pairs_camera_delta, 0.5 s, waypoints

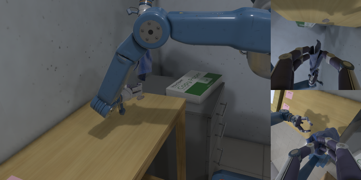R 27 -237 1005, -12 99 1, -4 -1 100, 0, tips 0 0 143, 12 12 144, -12 16 145. L -11 -13 960, 43 -28 86, -90 -7 42, 32, tips 0 25 145, 12 -24 147, -12 -24 147. Camera 664, -11 -90 -42

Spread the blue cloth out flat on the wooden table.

R: position x=+9 y=-14 z=-13 rotation rx=-0.1 ry=+0.0 rz=-0.1 thumb thumb_x=+0 thumb_y=+15 thumb_z=-10 index index_x=+0 index_y=-12 index_z=-5 middle middle_x=+0 middle_y=-14 middle_z=-6 | L: position x=+15 y=-24 z=+40 rotation rx=+12.5 ry=+6.4 rz=-3.3 grip=+1 thumb thumb_x=+0 thumb_y=+0 thumb_z=+0 index index_x=+0 index_y=+0 index_z=+0 middle middle_x=+0 middle_y=+0 middle_z=+0
